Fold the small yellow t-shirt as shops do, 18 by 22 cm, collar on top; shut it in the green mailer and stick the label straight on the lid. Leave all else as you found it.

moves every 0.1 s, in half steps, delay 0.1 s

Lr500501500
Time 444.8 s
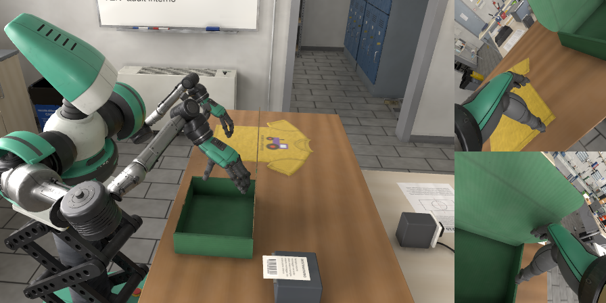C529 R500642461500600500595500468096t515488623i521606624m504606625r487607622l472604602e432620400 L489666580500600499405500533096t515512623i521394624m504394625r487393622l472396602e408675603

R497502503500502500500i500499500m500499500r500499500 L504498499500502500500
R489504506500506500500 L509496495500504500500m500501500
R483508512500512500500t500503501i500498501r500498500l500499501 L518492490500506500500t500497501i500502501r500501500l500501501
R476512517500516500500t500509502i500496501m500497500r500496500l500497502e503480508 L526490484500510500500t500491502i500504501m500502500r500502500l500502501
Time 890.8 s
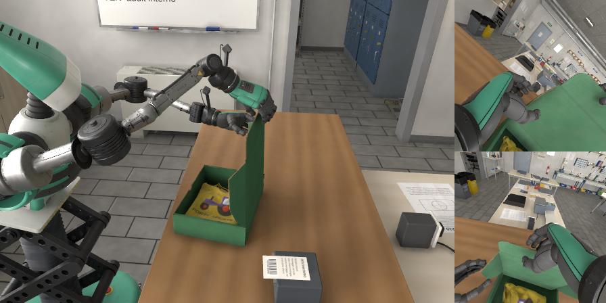C529 R525611506523589538594489469027t515527624i521568625m504569625r488568621l472569609e429602442 L520642534549517414413500450046t515484625i521423625m504423625r487422621l472420609e407633613

R504524511t500503500i500495500m500495500l500496500e501504504
R503516508t500504500i500495500m500495500r500496500e501502504
R503514503m500495500
R503504501t500501500m499500500
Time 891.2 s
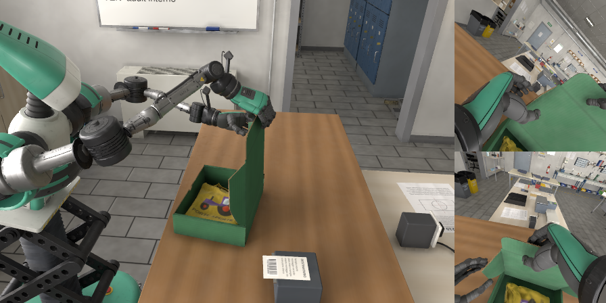C529 R526616508523589538594489469018t515530624i521562626m504563625r488563621l472564609e430603443 L520642534549517414413500450046t515484625i521423625m504423625r487422621l472420609e407633613

Rt500506499i500496499m500499500
Rt499500500i500499500
R498498501t500505499i500497499m500498500r500496500l500496500
Rt500500501i500499500m500498500r500498500l500498500
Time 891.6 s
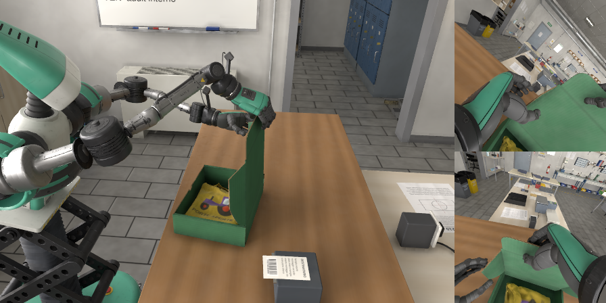C529 R526617508523589538594489469013t515533624i521560625m504562625r488562621l472564609e430603444 L520642534549517414413500450046t515484625i521423625m504423625r487422621l472420609e407633613

Rt500501500i500499500m500499500r500497500l501497500
Rt500506498i500497499m500498499
Rt500501500i500501500m500499500
Rt500505499i500498500m500499500
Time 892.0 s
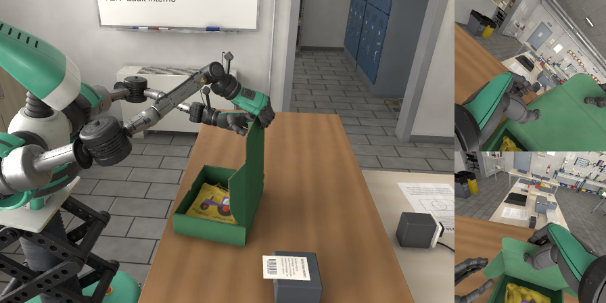C529 R526616508523589538594489469007t515537623i521557625m504560625r488559621l473561609e430603444 L520642534549517414413500450046t515484625i521423625m504423625r487422621l472420609e407633613

Rt501509497i499496499m500498499
Rt500499501i500500501m500499501
Rt500499501i500501500m500499500r500496500l500496500
Rt500503499i500497499m500499500
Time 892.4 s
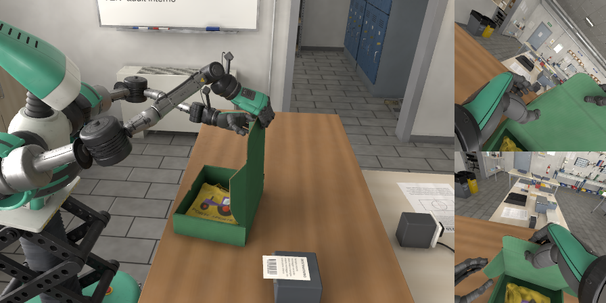C529 R526616508523589538594489469003t515539623i521557625m504559625r488559621l473561609e430603444 L520642534549517414413500450046t515484625i521423625m504423625r487422621l472420609e407633613

Rt501514495i500492497m500495498r500495500l500495500
Rt501514495
Rr500497499l500499500
Rr500496498
Ri499494498l500499500
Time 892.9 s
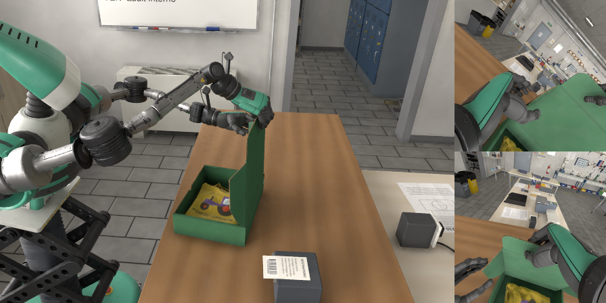C529 R526616508523589538594489469000t515541623i521554624m504556624r487555622l472557609e430603444 L520642534549517414413500450046t515484625i521423625m504423625r487422621l472420609e407633613

Rr500497499
hold
Rt502512495l501498499
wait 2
Rr501496499l500499500 L497498499e500510500
L494498496
L491502493
Rt501512496 L490498491
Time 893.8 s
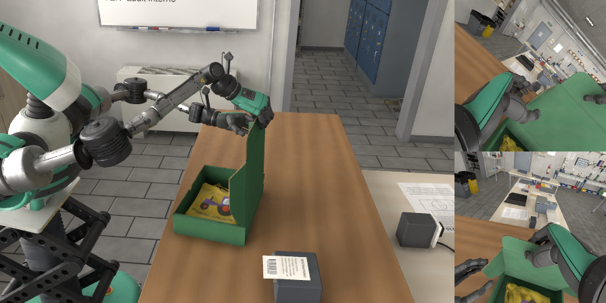C529 R526616508523589538594489469000t516541623i521554624m504555624r488555622l472556609e430603443 L519642533549517414413500450046t515484625i521423625m504423625r487422621l472420609e407635613

L487500488e496508501
L484498484e497512499
L486500484500498500500e499514498
Rt501513495 L485500482500496500500e501512497
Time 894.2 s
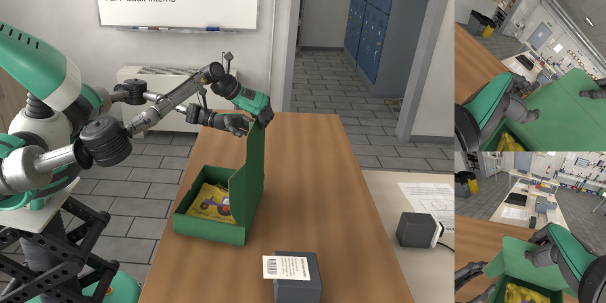C529 R526616508523589538594489469000t515541623i521554624m504556624r488555622l472556609e430603444 L517642531549517415413500450046t515484625i521423625m504423625r487422621l472420609e406636613

Ri500493498 L487500481500494500500
L487498481
L489500481500494500500
Rr500496498 L490500478500494500500
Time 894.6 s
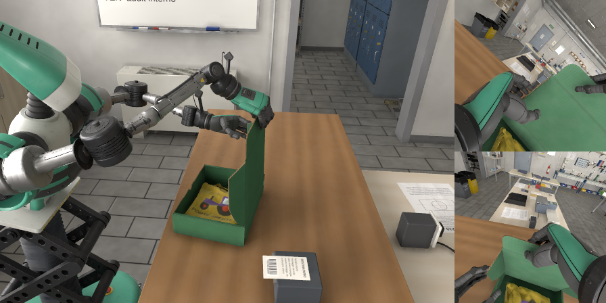C529 R526616508523589538594489469000t515541623i521554625m504555624r488555622l472556609e430603444 L514642527552517416415500447047t515484625i521422626m504423625r487422621l472420609e407638612

L492498477500494500500
Rl501498500 L494498477500494500500
L496498476500492500500i499502500
L498500477500492500500
